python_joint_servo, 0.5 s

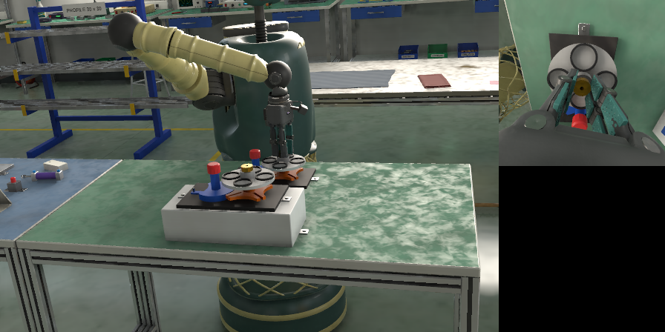R joints 131 30 60 119 119 69 21, 589 -28 100, 0 0 -100, 80 -60 0, 25. Torso joints 506. Base. Camera 2404 -278 721, -94 7 -34, 11 99 -9
arm.servo_j([2.287, 0.527, 1.048, 2.080, 2.072, 1.208, 0.363])
arm.gripper.move(0.025)
torso.move(0.506)
base.move(0.000, 0.000, 0.000)

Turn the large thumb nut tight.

arm.servo_j([2.426, 0.441, 0.882, 2.080, 2.194, 1.071, 1.294])
arm.gripper.move(0.000)
